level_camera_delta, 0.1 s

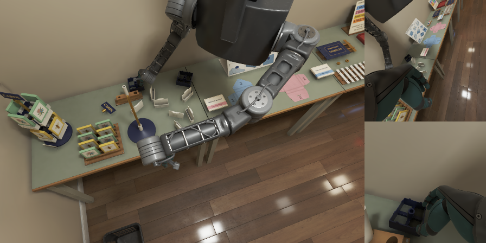R -312 1212 979, -33 94 6, -14 -11 98, 48, tips 15 15 125, 24 78 125, 6 78 125, -10 40 66. L -68 817 264, -10 96 -26, -34 -28 -90, 23, tips 15 -28 125, 24 -66 126, 6 -66 125, -10 -40 66. Base. Camera 1311, -1 88 47, 100 1 0

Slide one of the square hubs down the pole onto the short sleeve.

R480516524492523510500t500500500i500500500m500501500r500500500 L500500500500500500499t500500500i500500500m500500500r500500500 B500500500
